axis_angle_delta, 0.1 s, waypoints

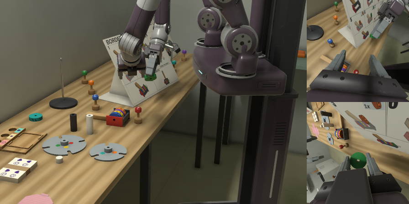R 310 -172 127, 27 59 -76, -13 -76 -63, 49. L 391 -15 182, -5 -73 -68, -100 0 7, 71. Base. Camera 461 1453 643, -10 -93 -36, -100 9 2

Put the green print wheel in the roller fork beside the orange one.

right position: 3.5 4.4 0.7; rotation: -0.01 0.97 -0.25 1.3; gripper: 4.5
left position: 0.0 0.0 0.0; rotation: 0.79 -0.44 -0.43 0.9
base: 0.0 0.0 0.0
